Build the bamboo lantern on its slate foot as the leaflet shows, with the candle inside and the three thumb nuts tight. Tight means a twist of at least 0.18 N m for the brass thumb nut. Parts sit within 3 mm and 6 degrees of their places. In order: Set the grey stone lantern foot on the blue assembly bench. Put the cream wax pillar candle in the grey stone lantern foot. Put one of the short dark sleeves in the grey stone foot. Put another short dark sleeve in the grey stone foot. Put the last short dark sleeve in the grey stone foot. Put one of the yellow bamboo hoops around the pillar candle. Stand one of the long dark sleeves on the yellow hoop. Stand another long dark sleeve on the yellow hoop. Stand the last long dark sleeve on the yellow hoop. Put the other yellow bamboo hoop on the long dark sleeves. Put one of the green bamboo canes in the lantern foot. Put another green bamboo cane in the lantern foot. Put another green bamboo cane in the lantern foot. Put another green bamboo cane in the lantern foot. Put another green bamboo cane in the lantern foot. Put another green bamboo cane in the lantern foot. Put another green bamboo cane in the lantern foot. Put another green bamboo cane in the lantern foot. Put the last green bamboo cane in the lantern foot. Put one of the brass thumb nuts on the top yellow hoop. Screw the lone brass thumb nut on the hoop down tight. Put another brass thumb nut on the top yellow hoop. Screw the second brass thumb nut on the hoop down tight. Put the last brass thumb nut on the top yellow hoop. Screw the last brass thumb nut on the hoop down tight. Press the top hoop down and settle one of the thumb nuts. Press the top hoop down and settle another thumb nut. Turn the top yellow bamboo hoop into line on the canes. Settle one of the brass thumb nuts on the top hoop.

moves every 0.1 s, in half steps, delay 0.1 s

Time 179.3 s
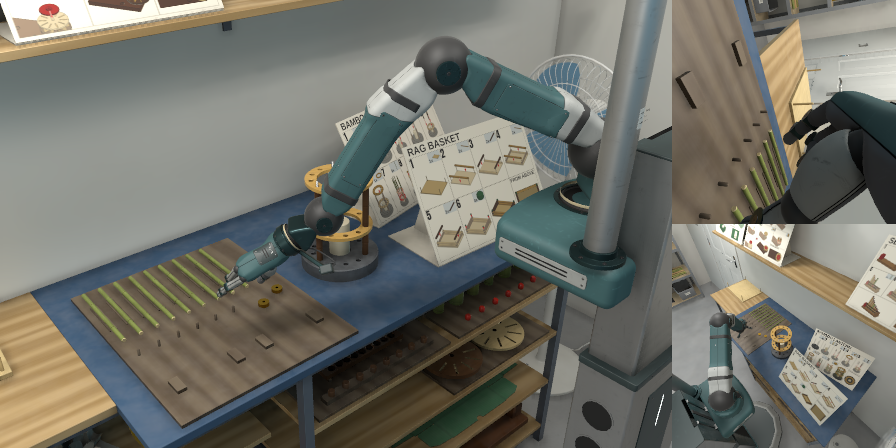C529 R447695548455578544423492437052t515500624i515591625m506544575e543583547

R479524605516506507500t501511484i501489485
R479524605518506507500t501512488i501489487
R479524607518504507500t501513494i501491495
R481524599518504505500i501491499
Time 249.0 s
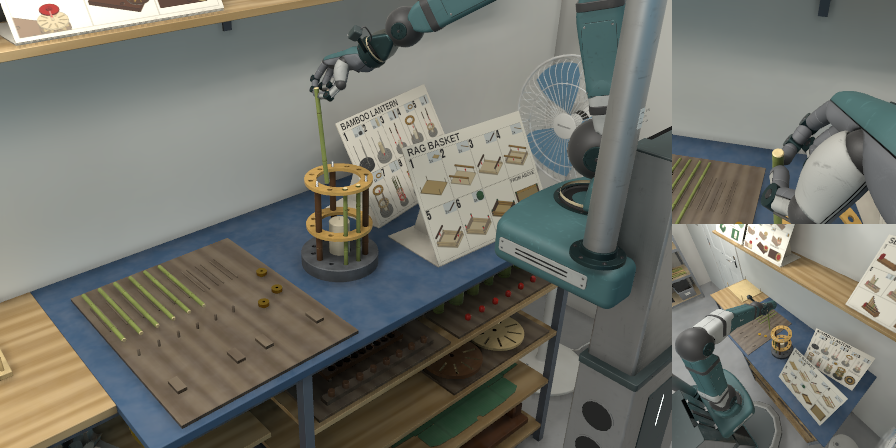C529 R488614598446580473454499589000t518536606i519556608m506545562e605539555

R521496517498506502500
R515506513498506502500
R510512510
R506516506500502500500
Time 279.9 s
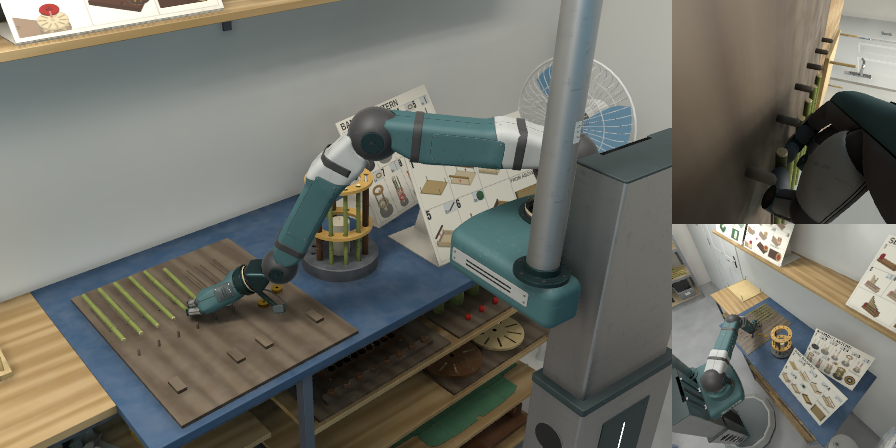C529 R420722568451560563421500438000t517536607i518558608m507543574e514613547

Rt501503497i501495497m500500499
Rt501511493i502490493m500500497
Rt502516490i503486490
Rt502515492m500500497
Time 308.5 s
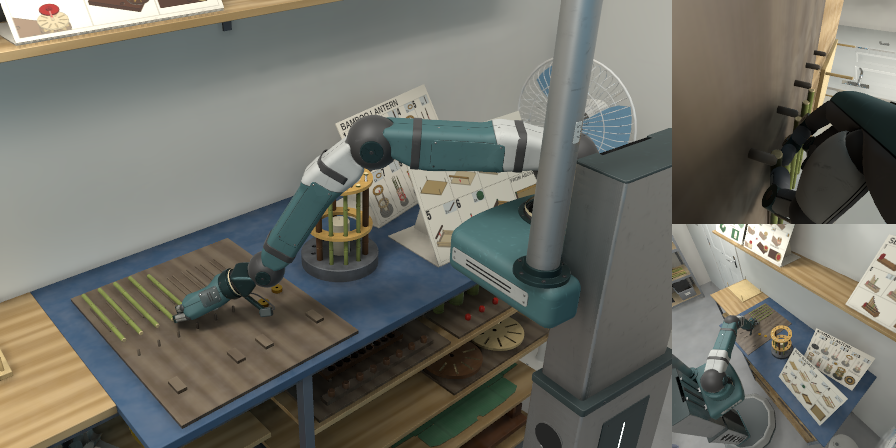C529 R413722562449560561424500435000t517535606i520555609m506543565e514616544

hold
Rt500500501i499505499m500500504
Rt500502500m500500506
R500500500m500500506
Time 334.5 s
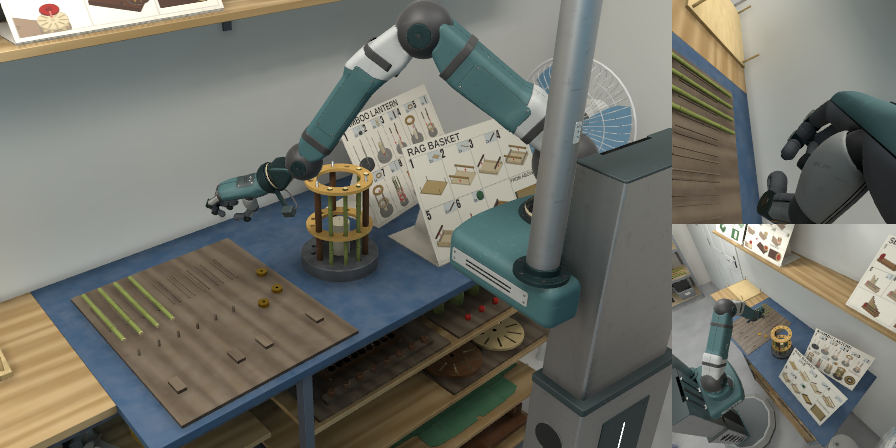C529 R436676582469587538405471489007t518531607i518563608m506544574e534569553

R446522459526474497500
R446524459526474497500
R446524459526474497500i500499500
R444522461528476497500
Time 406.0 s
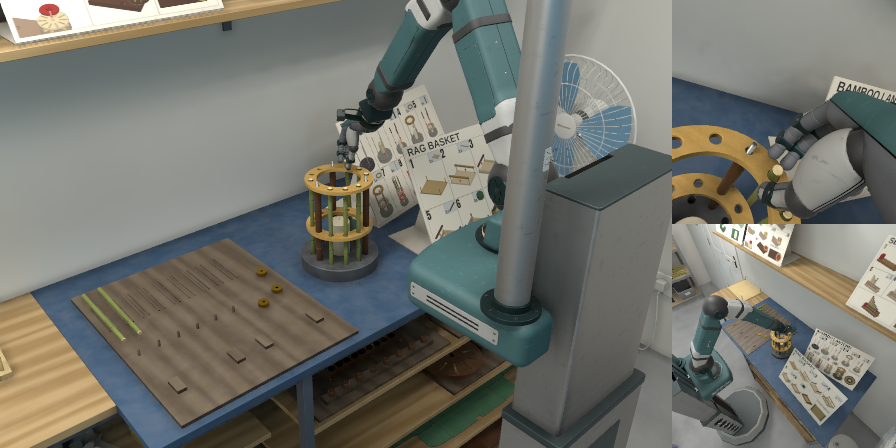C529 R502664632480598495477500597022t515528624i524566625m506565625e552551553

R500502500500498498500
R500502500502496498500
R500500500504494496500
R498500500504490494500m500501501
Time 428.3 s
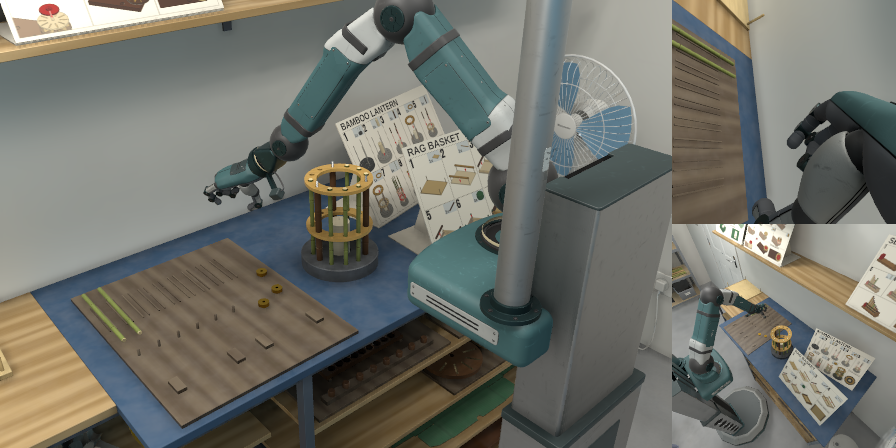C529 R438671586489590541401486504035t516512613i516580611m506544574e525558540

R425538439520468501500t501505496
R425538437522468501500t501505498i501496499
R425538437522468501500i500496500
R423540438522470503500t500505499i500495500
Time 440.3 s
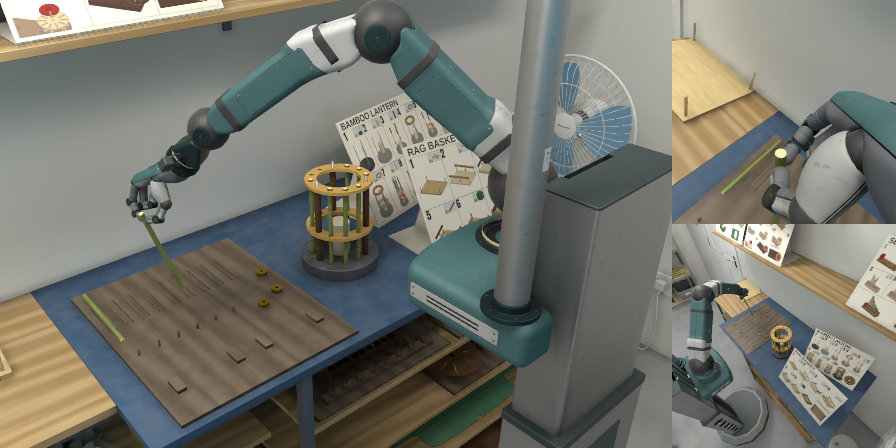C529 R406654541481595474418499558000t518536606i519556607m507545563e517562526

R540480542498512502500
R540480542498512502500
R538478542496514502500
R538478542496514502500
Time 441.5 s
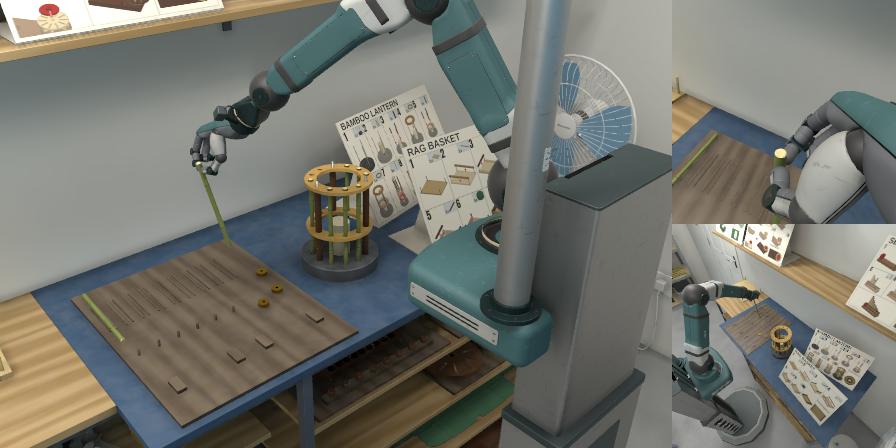C529 R430641567466591476438498579000t518536606i519556607m507545563e537548530

R540478542498514502500
R540478542498514502500
R540480542498514502500
R540480542498514504500
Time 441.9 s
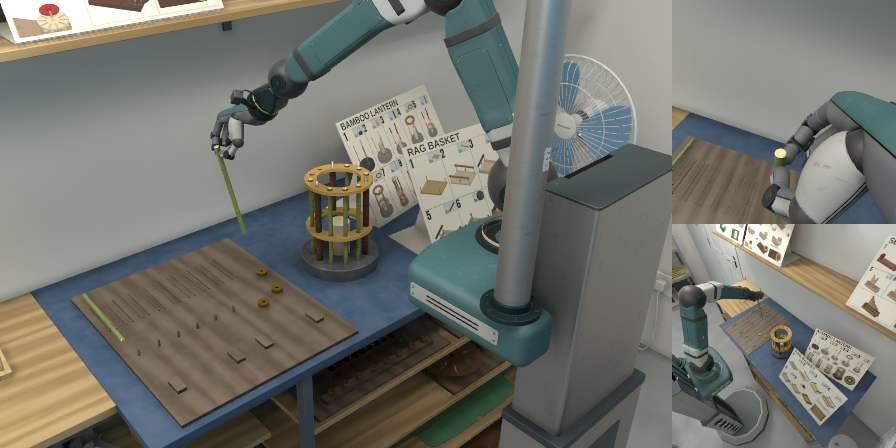C529 R438636576461589478447498585000t518536606i519556607m507545563e543545530

R540478542498514504500
R540478542498514504500
R540478542498516504500
R540480542498516504500
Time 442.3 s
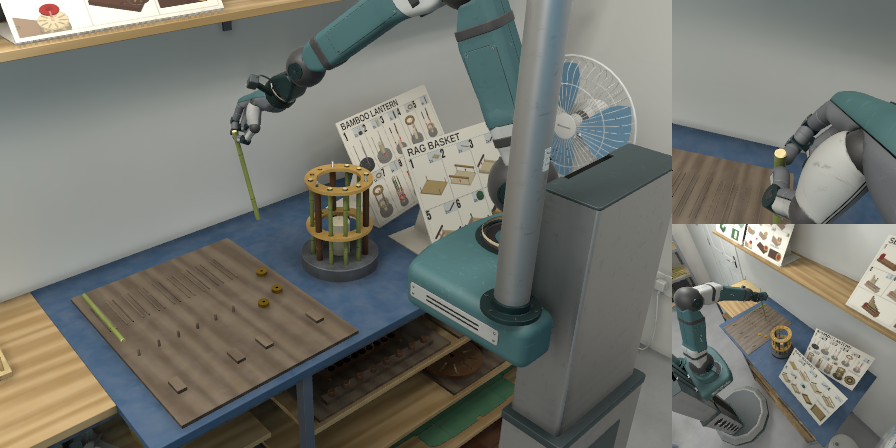C529 R446631584456588481456498590000t518536606i519556607m507545563e549543529

R538480542498514502500
R540478542498514502500
R540478542498514504500
R540480542498516504500
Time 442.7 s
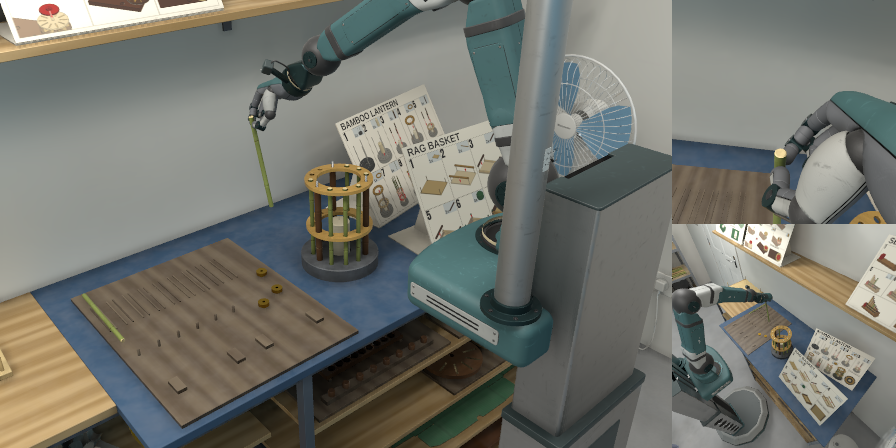C529 R454627593452586484466499594000t518536606i519556607m507545563e554542529

R540478542498516504500
R540478542498514504500
R540480542500514504500
R540480542500514504500
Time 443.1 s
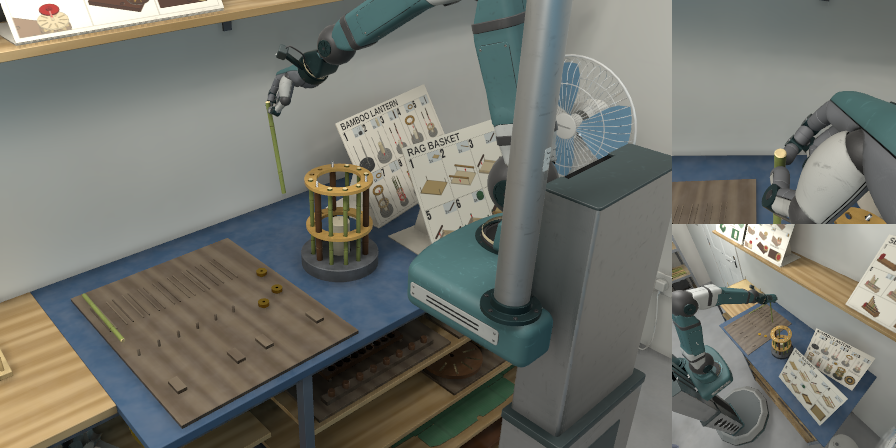C529 R462622602448584488477499597000t518536606i519556607m507545563e558541528

R540480542498516504500
R542478542498516504500
R540478540500514504500
R540478540500514504500
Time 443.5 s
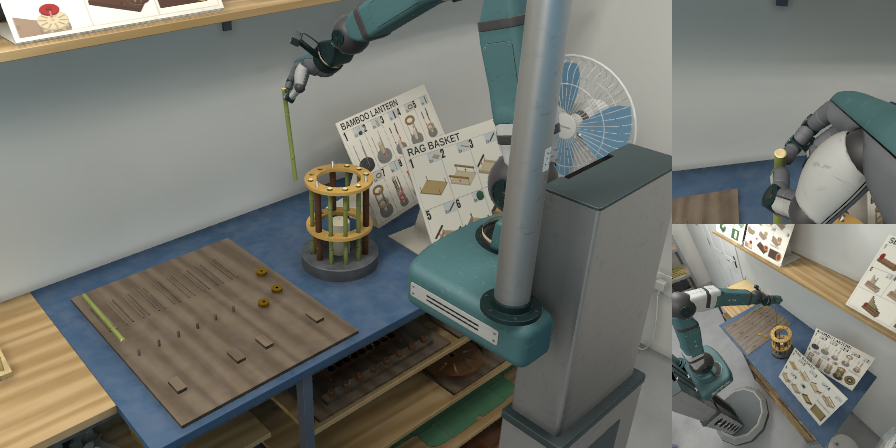C529 R470618610444583494488500599000t518536606i519556607m507545563e561540527

R538482538500514504500
R532484533500512504500
R525488527500510502500
R521496523500508502500
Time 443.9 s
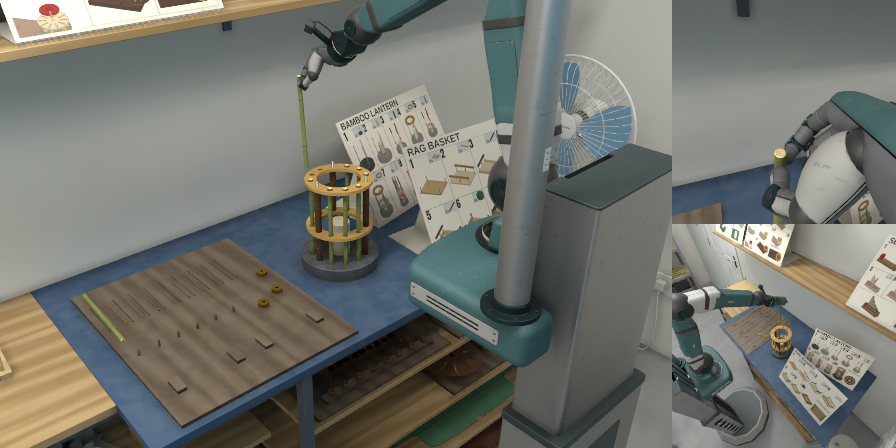C529 R477614618441581499497499600000t518536606i519556607m507545563e563539527

R517504517500506502500
R513512511500504500500
R508516508500504500500
R504516504
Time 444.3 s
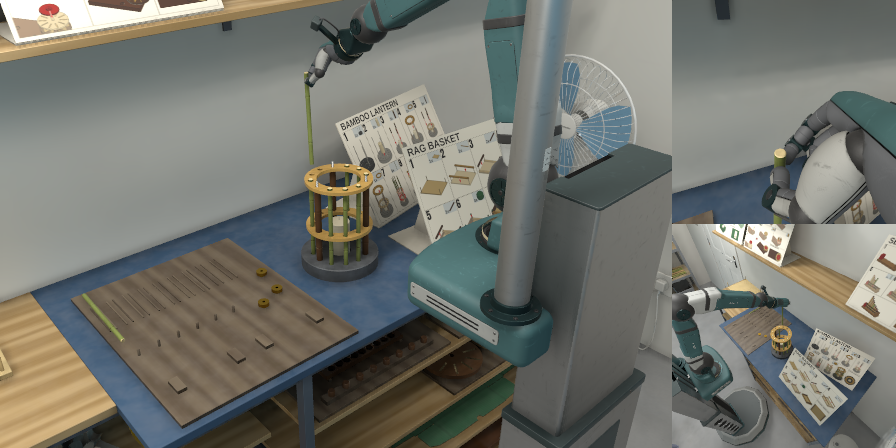C529 R480614622440580501502500600000t518536606i519556607m507545563e563540528

R502512502
hold
hold
R500500500500500500500
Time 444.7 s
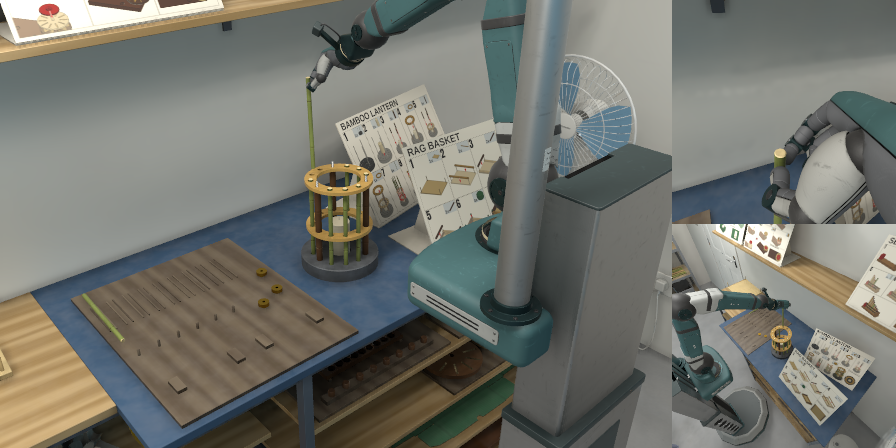C529 R481617622440580502503500600000t518536606i519556607m507545563e563540529

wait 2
R500502500502500502500
R502504500502502504500
R502508500
hold
R500504500
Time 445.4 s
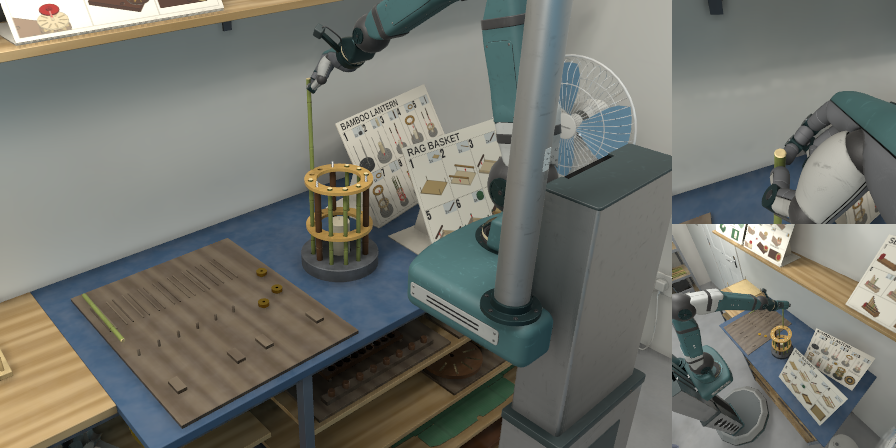C529 R481617622438579503503499600000t518536606i519556607m507545563e563540529

hold
hold
hold
R500504502
R498508502
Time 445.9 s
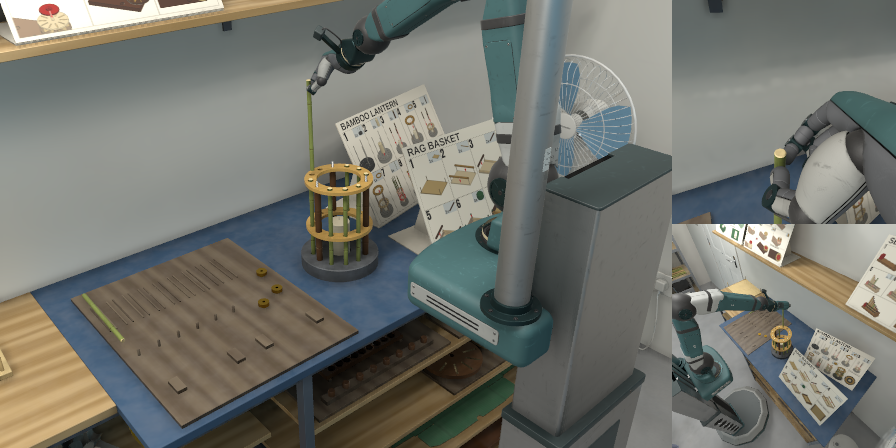C529 R481618622438579503503499600000t518536606i519556607m507545563e563540529

R498512502
R500512500
R500510500
R500510500
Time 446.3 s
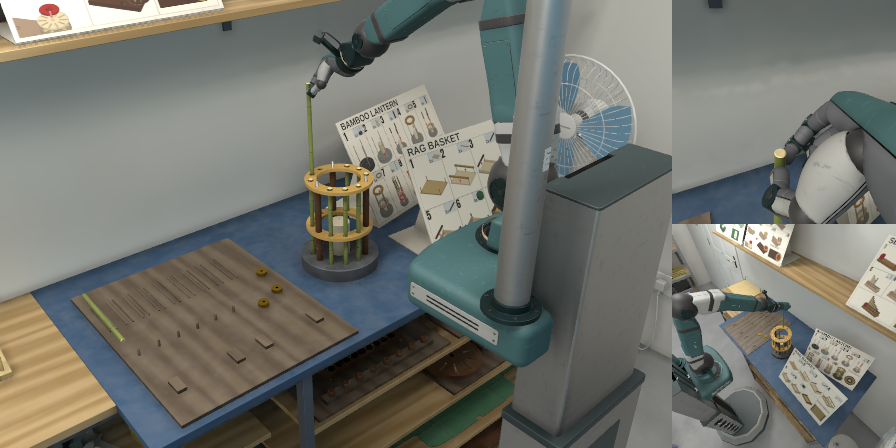C529 R481620623438579503503499600000t518536606i519556607m507545563e562540530

R500510500t500508495i501494497
R500508500
hold
hold
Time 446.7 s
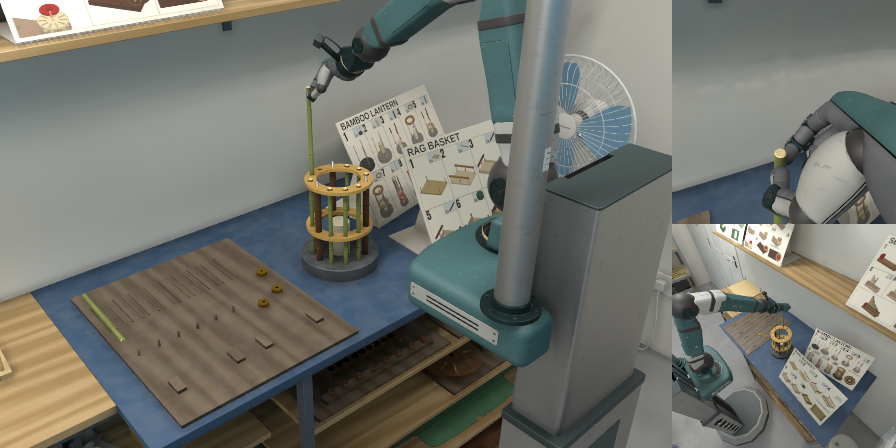C529 R481622623438579503503499600000t517536606i519556607m507545563e561540531

hold
R500502502
R500504502
R500506500
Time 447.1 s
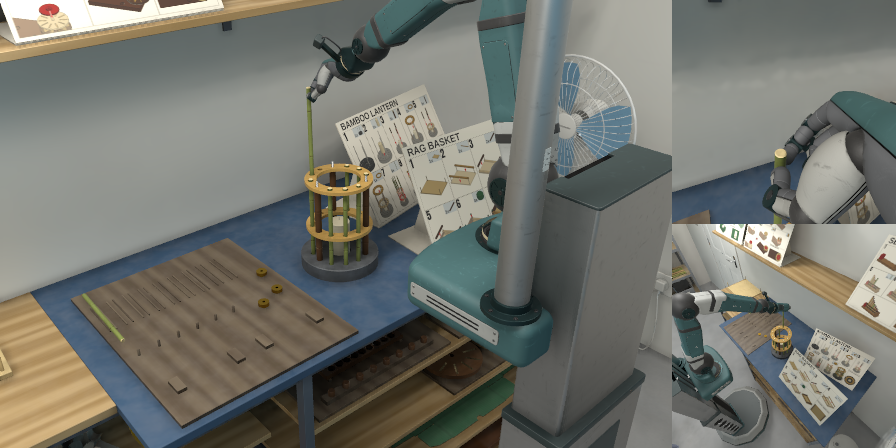C529 R481622623438579503503499600000t517536606i519556608m507545563e561541531

R500506500
R500504500
hold
hold
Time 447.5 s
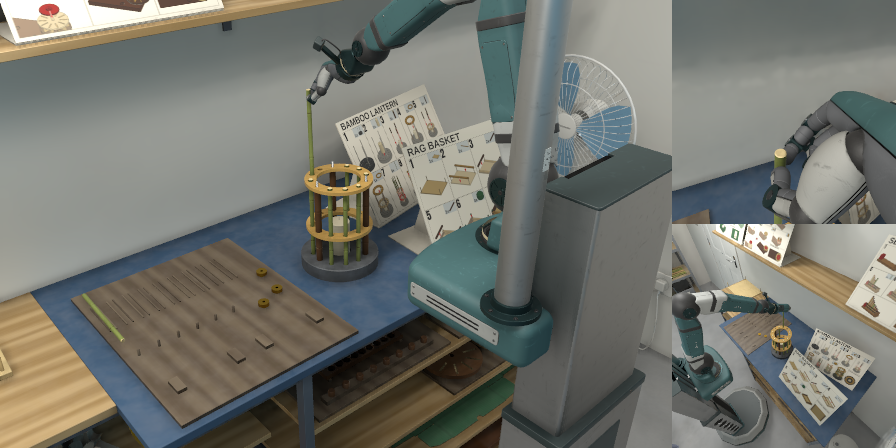C529 R480623623438579503503499600000t517536606i519556608m507545563e561541531

hold
R500506500
R500512500
R500520500
R502528498
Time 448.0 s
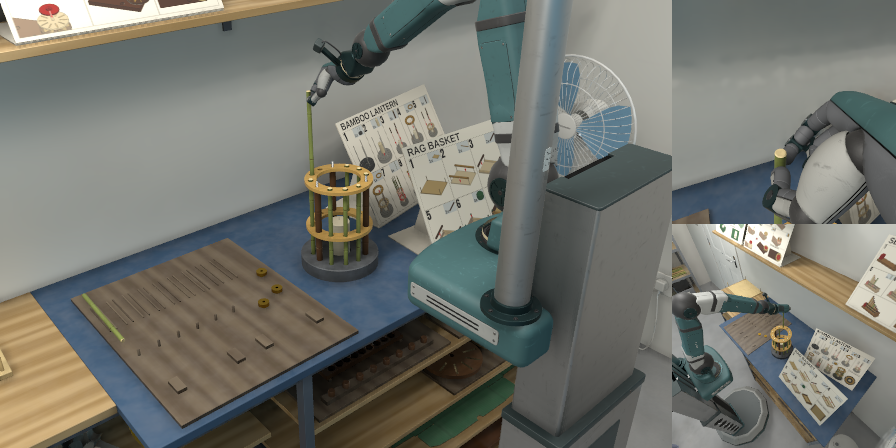C529 R480625623438579503503499600000t517536606i519556608m507545563e560541532

R502538498502500502500
R502544500
R500550500
R500552500
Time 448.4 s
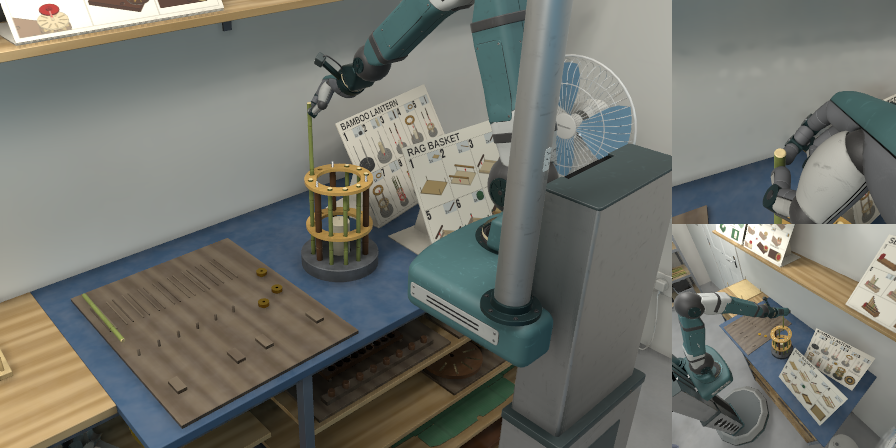C529 R481632623438578504504498600000t517536606i519556608m507545563e558542535

R502548500
R502542500
R502536500
R502528500
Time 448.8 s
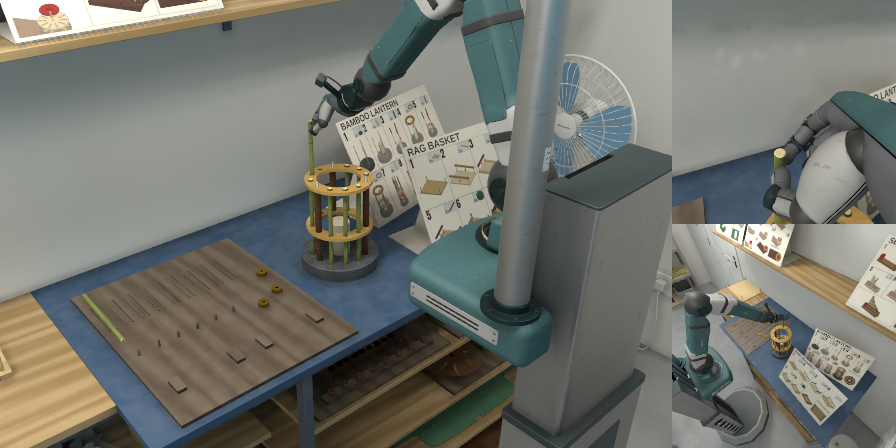C529 R481642623438578504504498600000t517536606i519556608m507545563e554544540

R502518500
R500512500
hold
R500502500
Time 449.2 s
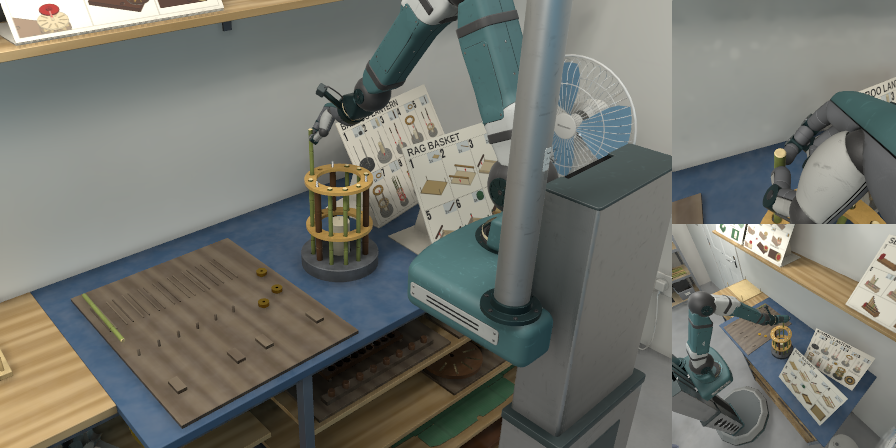C529 R481647623438578504504498600000t517536606i519556608m507545563e553546542

hold
hold
R502502500500502502500
R502506500
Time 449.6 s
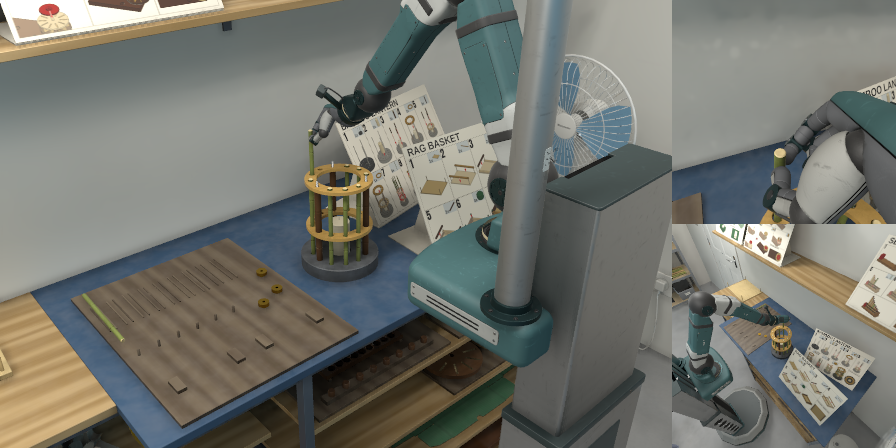C529 R481647623438578504504498600000t517536606i519556608m507545563e552546543

R502510500
R500512500500502502500
R500512500
R500510500
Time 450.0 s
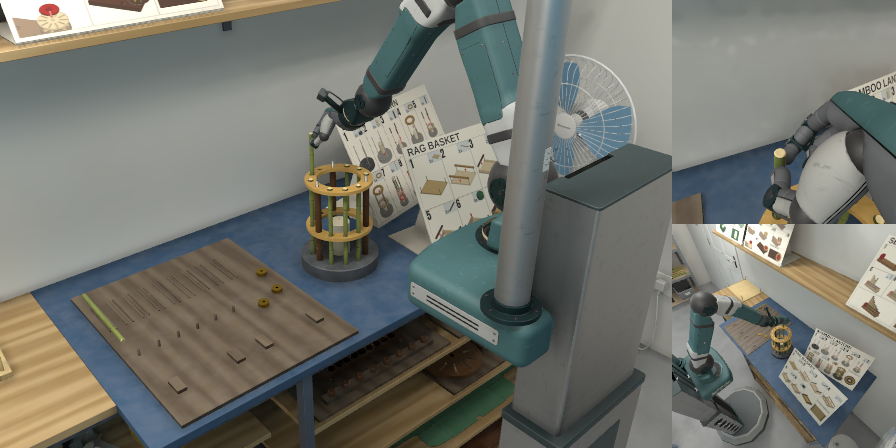C529 R481649623436577505505498600000t517536606i519556608m507545563e552547544

R500510500
R500512500
R500512500
R500510500
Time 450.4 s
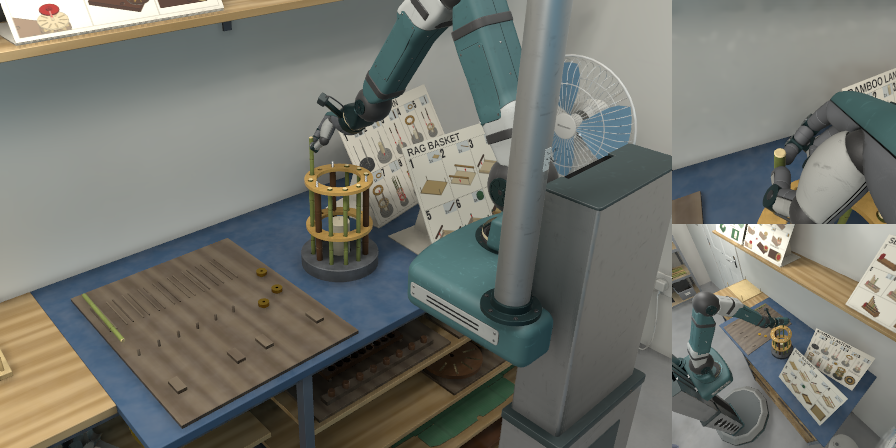C529 R481652623436577505505498600000t517536606i519556608m507545563e551547545

R502510500
R502512500
R500512500
R500510500
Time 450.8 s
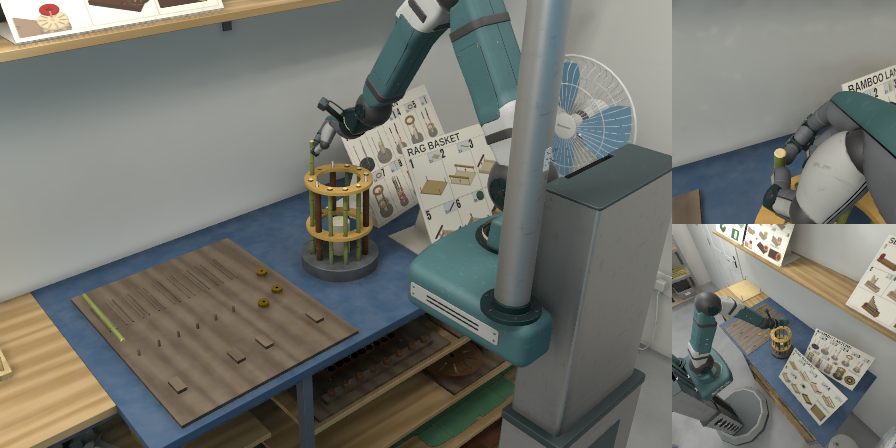C529 R481654623436577505505498600000t517536606i519556608m507545563e550548546

R500510500
R500510500
R500512500
R500512500
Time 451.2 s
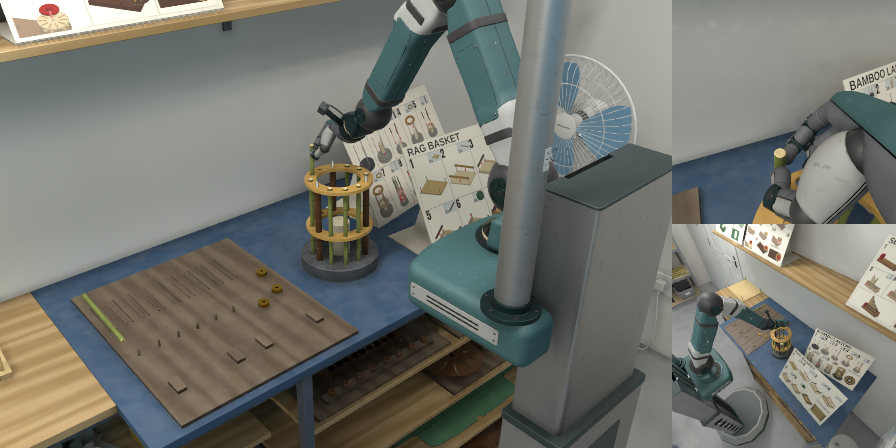C529 R481656623436577505505498600000t517536606i519556608m507545563e549549548

R500512500
R500510500
R500510500
R500510500
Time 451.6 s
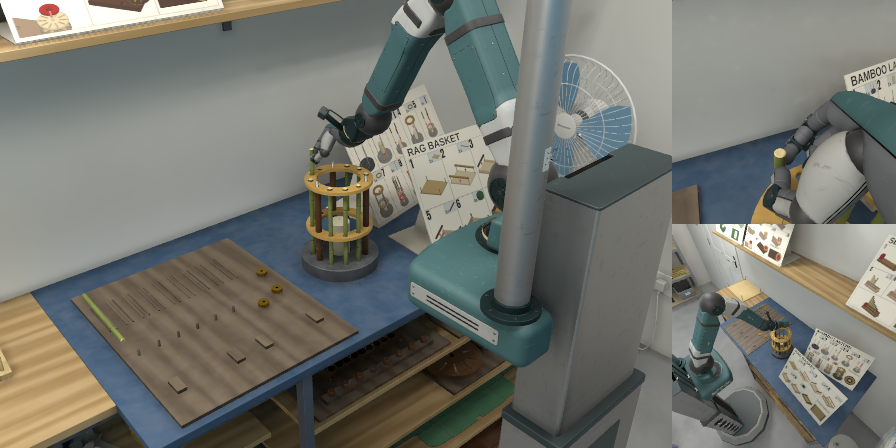C529 R481659623436577505505498600000t517536606i519556608m507545563e548550549

R500512500
R500512500
R500512500
R502510500
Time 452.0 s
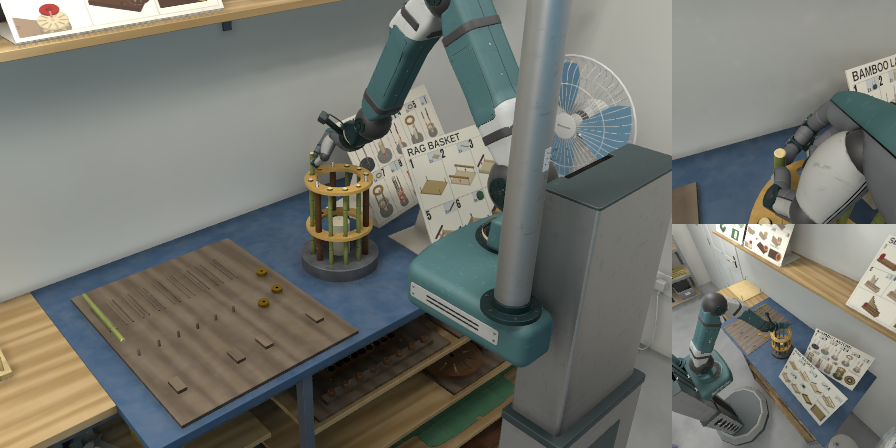C529 R481661623436577505505498600000t517536606i519556608m507545563e547552551

R502510500
R500512500
R500512500
R500510500
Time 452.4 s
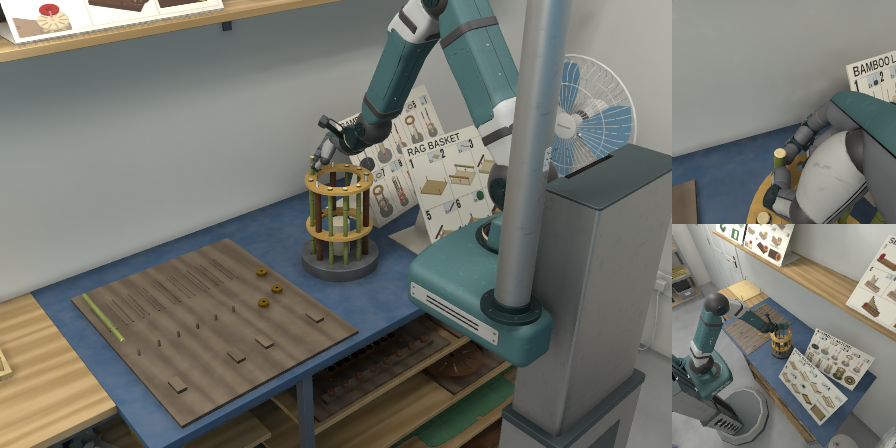C529 R481664622436577505505498600000t517536606i519556608m507545563e546553552

R500510500
R500510500
R500512500
R500512500
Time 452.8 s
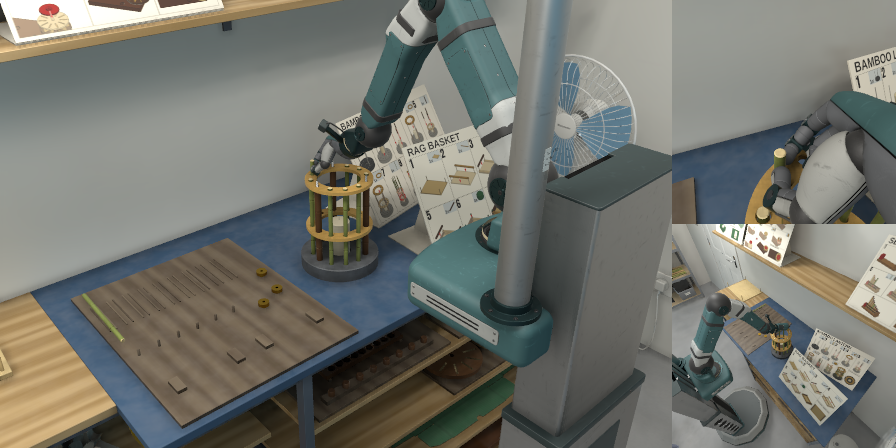C529 R481666623436577505505498600000t517536606i519556608m507545563e544554553

R500510500
R500508500
R502506500
R502504500
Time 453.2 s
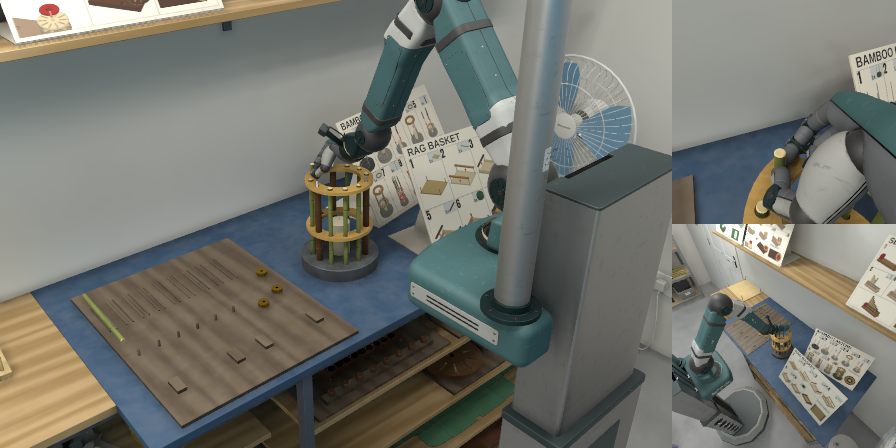C529 R481668623436577505505498600000t517536606i519556608m507545563e543555555

hold
Rt502509495i502492495
R500500500t502511494i502491494
Rt501506497i501495497
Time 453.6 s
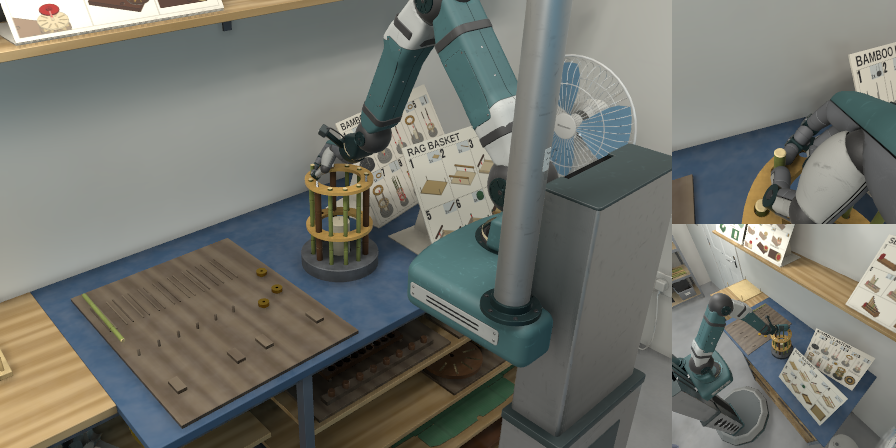C529 R481669623436577505505498600000t518536606i519556608m507545563e543555555

Rt499500500i499500500
Rt499498500i499502500
Rt499495501i499505500
Rt500493501i499508500m500499503
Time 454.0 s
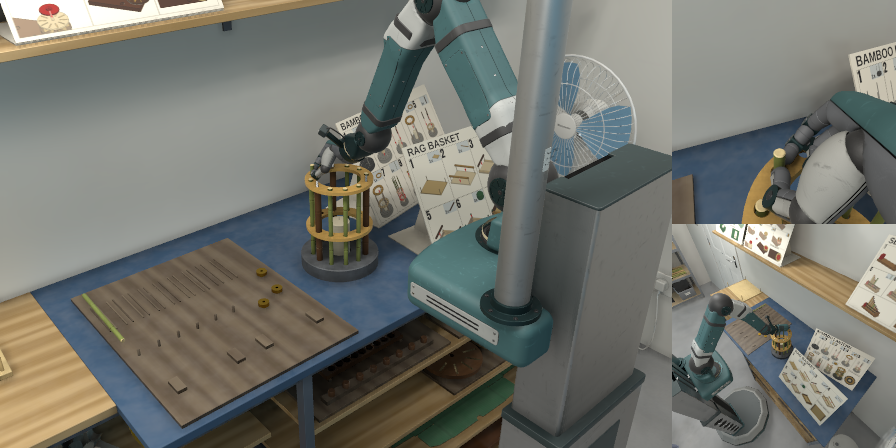C529 R481669623436577505505498600001t517535606i518557608m507545563e543555555

Rt500492502m500499507
Rt501493501i500503500m500499509
Rt500495500
Rm500500505
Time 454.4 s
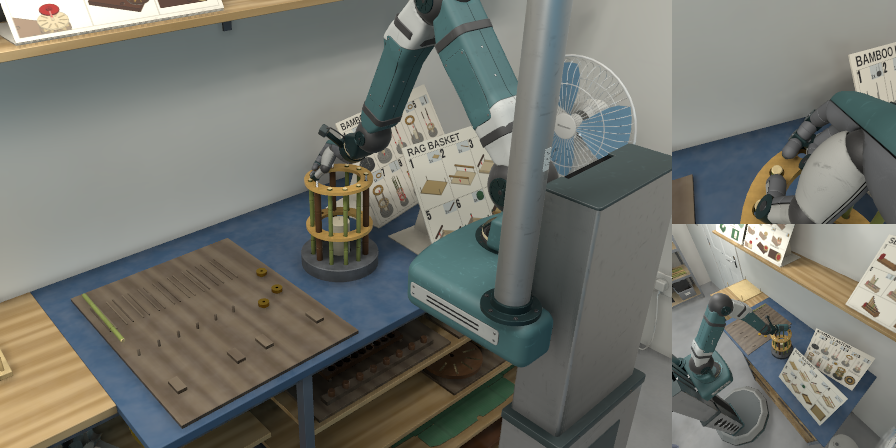C529 R481668623436577505505498600011t518527607i518564608m507543570e543555555

hold
Rt500500499
Rt500501499
hold
Rt500503500m500500501
R498490498t500503500
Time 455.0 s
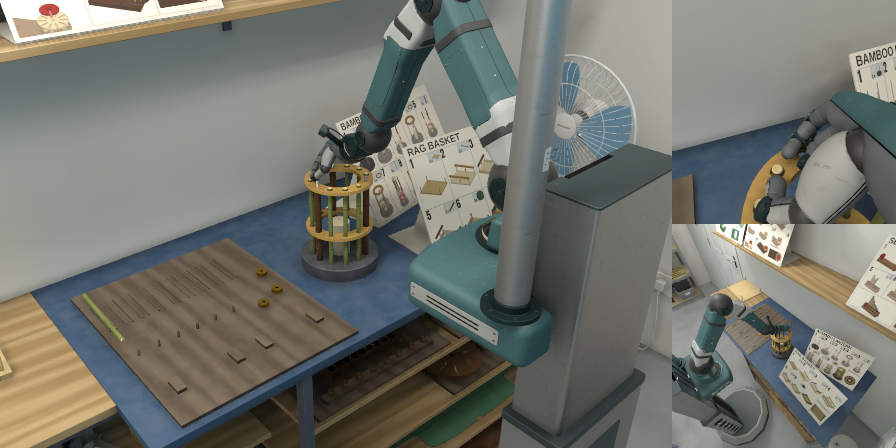C529 R481669622436577505505498600012t518527605i518564608m507543574e543555555

R494474496500496498500t500503501
R483472489504490494500
R471484479510482490500
R459502470513476487500
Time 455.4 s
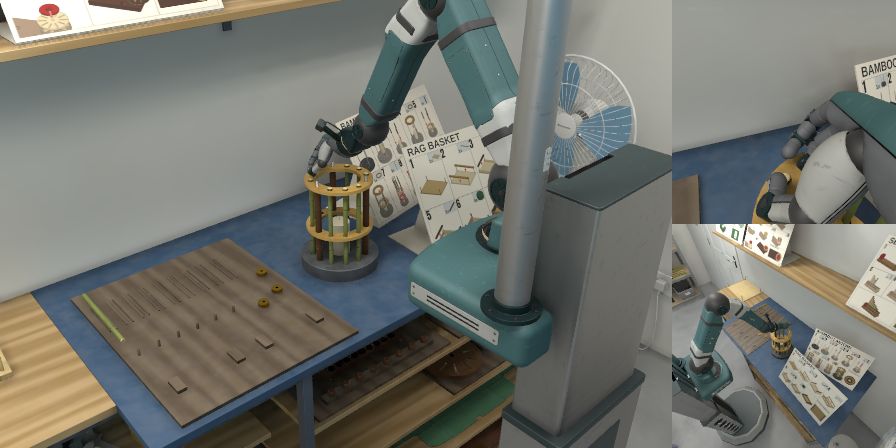C529 R479664621438579503500496600009t518530606i518564608m507543574e544553552

R450512464515472485500
R448518462515470485500
R448518460517470485500
R448518460517470485500t500500499i500499499
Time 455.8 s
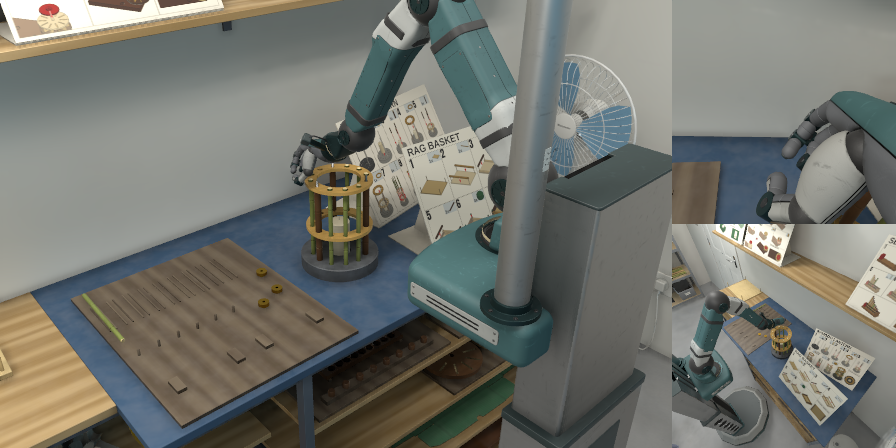C529 R469667613447585501479486597008t518530607i518564608m507543574e540555551

R448518460517470485500t500503499i500496499m500500498
R450518460517472487500t500500499i500499500m499500500
R448518460517472487500t500500501i500501501
R448518458517470487500m500500501
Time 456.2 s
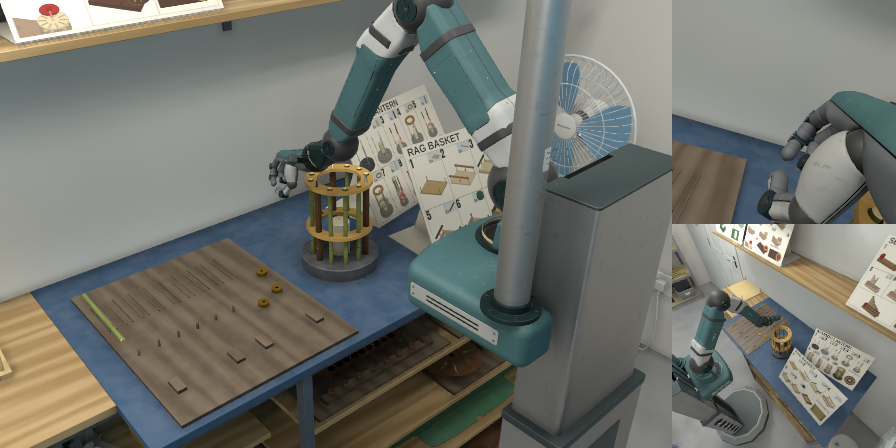C529 R459671606456590502457477587006t518531606i518562607m506543574e534557550

R448518458519470487500
R450518458520472489500
R448520458520472489500
R448520458520472489500i500499500
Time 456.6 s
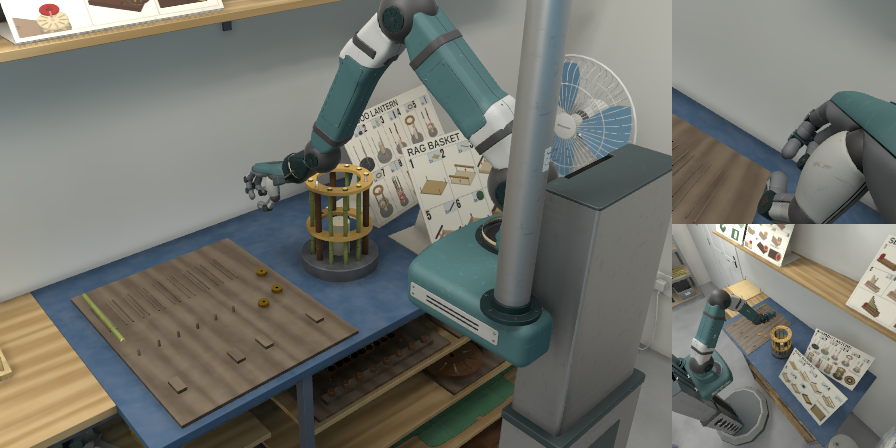C529 R449676597464593506437471572008t518531607i518564608m506543574e528561548

R448520458520472489500
R450518456522472489500
R450518456522472489500
R448520456522472489500
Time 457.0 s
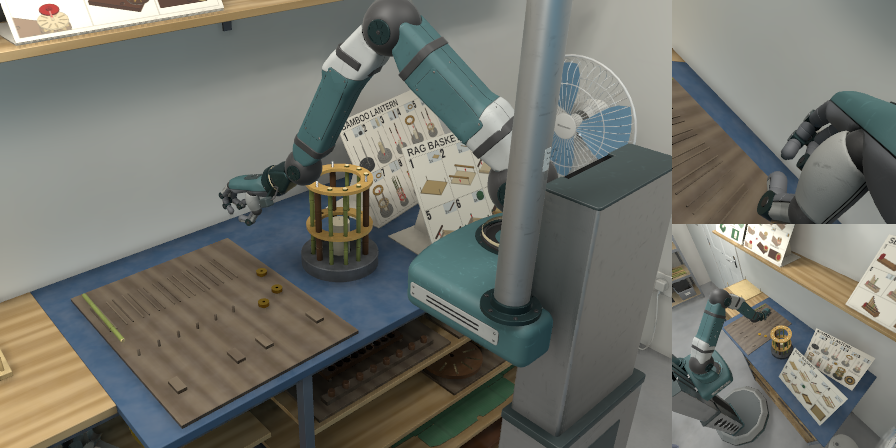C529 R439680589470594514421467552007t518531607i518563608m506543574e521565546

R448520456522472491500
R450520456522472491500
R450520456522472491500
R448520456524472493500
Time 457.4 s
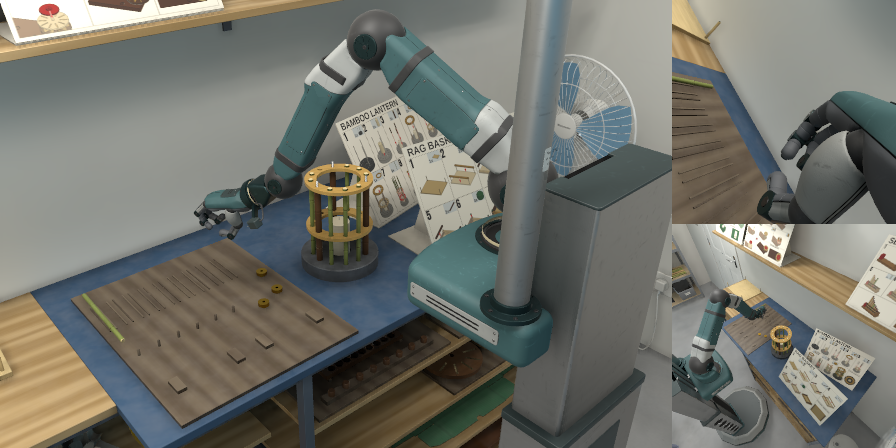C529 R428684581473593523410467529007t518531607i518563608m506543574e514570543

R450522456524472493500
R450522454524472493500t500501500
R450520454524474495500
R450520454524474495500
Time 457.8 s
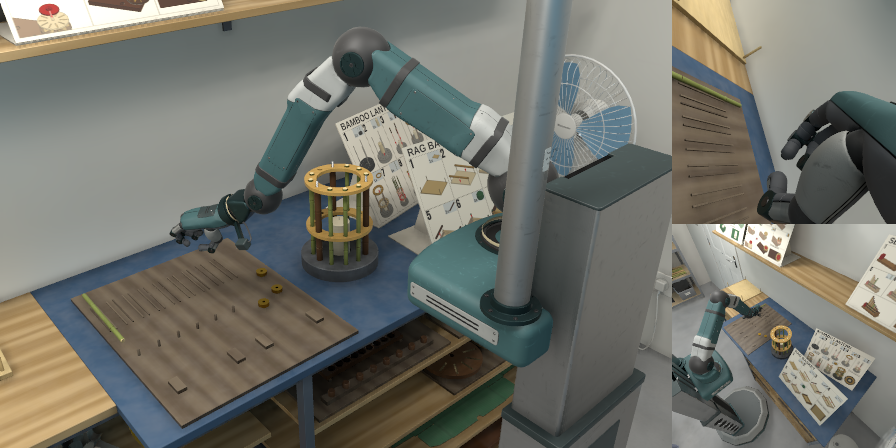C529 R417689572472590534405469504007t518531607i518563608m506543574e508576539

R448522454524474495500
R448522454526474495500i500499500
R450522454526474495500
R450522454526474495500
